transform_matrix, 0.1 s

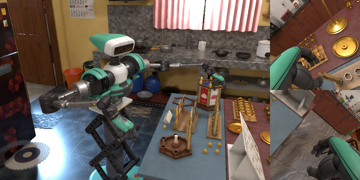R 397 -400 331, 0 0 -100, 96 26 0, 34, tips 15 22 124, 24 71 125, 6 72 125, -10 40 66, -21 39 60. L 571 591 267, 3 3 -100, -95 -32 -4, 38, tips 15 -21 124, 24 -73 126, 7 -74 125, -10 -41 66, -22 -39 60. Base. Camera 982 -1200 1031, -51 76 -40, 84 55 -2
right matrix: -0.262 0.965 -0.004 0.397 0.965 0.262 -0.003 -0.400 -0.002 -0.005 -1.000 0.331; gripper: 0.034; thumb: 0.015 0.022 0.124; index: 0.024 0.071 0.125; middle: 0.006 0.072 0.125; ring: -0.010 0.040 0.066; little: -0.021 0.039 0.060
left matrix: 0.323 -0.946 0.027 0.571 -0.946 -0.322 0.032 0.591 -0.021 -0.036 -0.999 0.267; gripper: 0.038; thumb: 0.015 -0.021 0.124; index: 0.024 -0.073 0.126; middle: 0.007 -0.074 0.125; ring: -0.010 -0.041 0.066; little: -0.022 -0.039 0.060
base: 0.000 0.000 0.000

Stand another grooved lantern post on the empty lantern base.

right gripper: 0.035; little: -0.021 0.039 0.059
left matrix: 0.348 -0.937 0.027 0.573 -0.937 -0.346 0.045 0.603 -0.032 -0.041 -0.999 0.258; middle: 0.006 -0.073 0.126; little: -0.021 -0.039 0.059
